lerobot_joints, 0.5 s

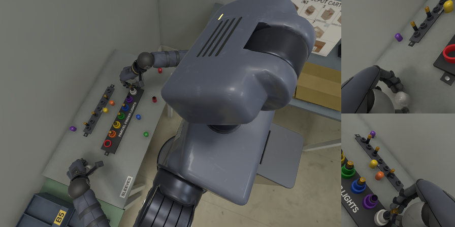R joints 15 37 -33 113 30 -67 17, 486 -165 956, 0 0 -100, 91 42 0, 4, tips 16 37 124, 25 55 125, 6 56 125, -10 42 56, -22 41 51. L joints 2 48 -25 104 35 -48 16, 474 298 889, 0 0 -100, -97 26 0, 36, tips 15 -21 125, 24 -72 126, 6 -73 126, -10 -40 66, -21 -39 60. Torso joints 855. Base. Camera 96 153 1777, 14 -31 -94, -90 -44 0
{"right_j1.pos": 15.0, "right_j2.pos": 36.7, "right_j3.pos": -32.8, "right_j4.pos": 113.3, "right_j5.pos": 29.7, "right_j6.pos": -66.7, "right_j7.pos": 16.7, "right_grip.pos": 4, "right_thumb_x.pos": 15.5, "right_thumb_y.pos": 36.7, "right_thumb_z.pos": 124.0, "right_index_x.pos": 24.6, "right_index_y.pos": 55.2, "right_index_z.pos": 125.5, "right_middle_x.pos": 6.0, "right_middle_y.pos": 56.1, "right_middle_z.pos": 124.9, "right_ring_x.pos": -9.9, "right_ring_y.pos": 42.1, "right_ring_z.pos": 56.2, "right_little_x.pos": -21.6, "right_little_y.pos": 41.4, "right_little_z.pos": 51.3, "left_j1.pos": 2.4, "left_j2.pos": 48.4, "left_j3.pos": -24.6, "left_j4.pos": 104.1, "left_j5.pos": 35.0, "left_j6.pos": -48.1, "left_j7.pos": 15.8, "left_grip.pos": 38, "left_thumb_x.pos": 15.2, "left_thumb_y.pos": -21.4, "left_thumb_z.pos": 124.6, "left_index_x.pos": 23.9, "left_index_y.pos": -72.5, "left_index_z.pos": 125.5, "left_middle_x.pos": 6.4, "left_middle_y.pos": -72.9, "left_middle_z.pos": 125.6, "left_ring_x.pos": -9.8, "left_ring_y.pos": -40.3, "left_ring_z.pos": 65.9, "left_little_x.pos": -21.2, "left_little_y.pos": -38.6, "left_little_z.pos": 59.5, "t1.pos": 855.0, "forward.pos": 0.0, "left.pos": 0.0, "turn_left.pos": 0.0}

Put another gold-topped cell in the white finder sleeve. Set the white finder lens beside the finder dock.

{"right_j1.pos": 13.5, "right_j2.pos": 35.9, "right_j3.pos": -33.7, "right_j4.pos": 110.1, "right_j5.pos": 28.2, "right_j6.pos": -62.8, "right_j7.pos": 15.7, "right_grip.pos": 0, "right_thumb_x.pos": 16.9, "right_thumb_y.pos": 49.4, "right_thumb_z.pos": 119.9, "right_index_x.pos": 22.8, "right_index_y.pos": 48.5, "right_index_z.pos": 123.1, "right_middle_x.pos": 6.3, "right_middle_y.pos": 50.4, "right_middle_z.pos": 122.2, "right_ring_x.pos": -10.4, "right_ring_y.pos": 41.6, "right_ring_z.pos": 56.7, "right_little_x.pos": -20.9, "right_little_y.pos": 40.6, "right_little_z.pos": 52.0, "left_j1.pos": 2.2, "left_j2.pos": 47.8, "left_j3.pos": -24.9, "left_j4.pos": 103.0, "left_j5.pos": 34.5, "left_j6.pos": -47.1, "left_j7.pos": 15.4, "left_grip.pos": 38, "left_thumb_x.pos": 15.3, "left_thumb_y.pos": -20.7, "left_thumb_z.pos": 125.0, "left_index_x.pos": 23.8, "left_index_y.pos": -73.0, "left_index_z.pos": 125.5, "left_middle_x.pos": 6.4, "left_middle_y.pos": -72.9, "left_middle_z.pos": 125.6, "left_ring_x.pos": -9.9, "left_ring_y.pos": -40.4, "left_ring_z.pos": 65.9, "left_little_x.pos": -20.9, "left_little_y.pos": -38.7, "left_little_z.pos": 59.6, "t1.pos": 855.1, "forward.pos": 0.0, "left.pos": 0.0, "turn_left.pos": 0.0}
